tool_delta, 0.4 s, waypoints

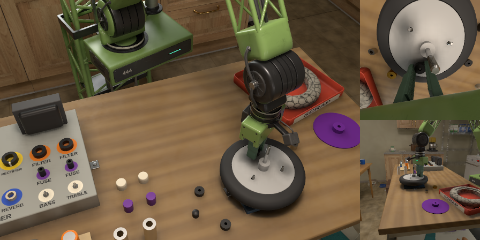R 184 706 554, 0 100 0, -63 0 -78, 23. Base. Camera 769, 0 73 68, 100 0 0

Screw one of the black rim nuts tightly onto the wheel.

R500500499500500501515 B500500500
